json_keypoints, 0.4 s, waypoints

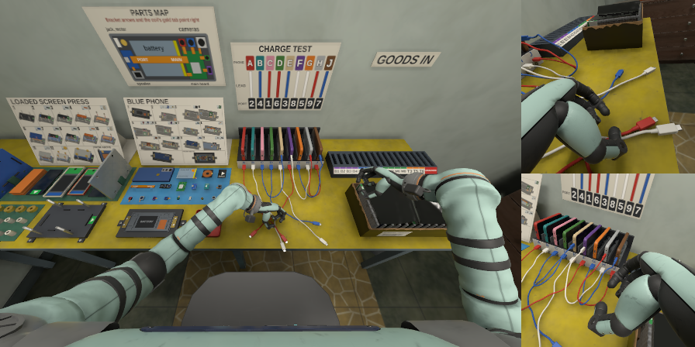R 378 -287 1016, 2 57 -82, 100 -4 0, 14, tips 14 21 91, 14 58 92, 5 37 62. L 339 -62 832, -48 -31 -82, -55 84 1, 10, tips 14 -23 91, 15 -56 92, 5 -36 62. Base. Head 0 49. Camera 98 -2 1442, 62 0 -79, 0 -100 0
{"right": {"points": [375.8, -355.5, 1114.4, 361.2, -286.1, 1016.1, 395.0, -287.4, 1016.0], "thumb": [14.1, 20.9, 90.6], "index": [14.1, 58.0, 91.8], "middle": [5.1, 36.5, 62.0]}, "left": {"points": [396.6, -25.1, 929.9, 330.4, -49.6, 831.7, 347.1, -75.0, 831.5], "thumb": [14.3, -23.0, 90.5], "index": [14.5, -55.7, 91.8], "middle": [5.4, -36.3, 62.3]}, "base": [0.0, 0.0, 0.000], "head": [-0.003, 0.850]}

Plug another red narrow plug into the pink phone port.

{"right": {"points": [376.4, -355.5, 1114.2, 361.7, -286.1, 1016.0, 395.7, -287.3, 1015.9], "thumb": [14.2, 21.1, 90.6], "middle": [5.6, 37.2, 61.6]}, "left": {"points": [351.6, -10.0, 924.9, 277.9, -23.0, 826.8, 309.6, -71.4, 826.4], "thumb": [12.7, -2.7, 97.8], "index": [12.8, -76.2, 98.9], "middle": [4.6, -36.4, 62.3]}, "base": [0.0, -0.2, 0.000]}
